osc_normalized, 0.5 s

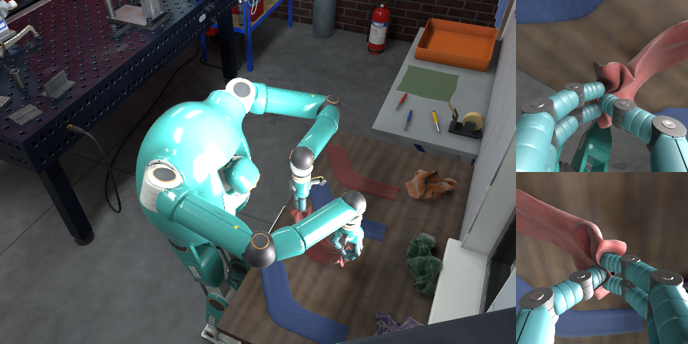R 513 -35 906, 0 0 -100, 100 -5 0, 0, tips 0 -5 142, 12 6 145, -12 6 145. L 315 89 905, 0 1 -100, 51 -86 0, 0, tips 0 6 142, 12 -6 145, -12 -7 145. Base. Camera 659 -871 2078, -33 63 -70, 90 42 -4

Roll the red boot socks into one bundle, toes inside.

[0.000, 0.002, 0.220, 0.000, 0.000, 0.000, 1.00, 0.000, 0.000, 0.000, 0.000, 0.000, 0.000, 0.000, 0.000, 0.000, 0.004, 0.006, 0.214, 0.000, 0.000, 0.000, 1.00, 0.000, 0.000, 0.000, 0.000, 0.000, 0.000, 0.000, 0.000, 0.000, 0.000, 0.000, 0.000]
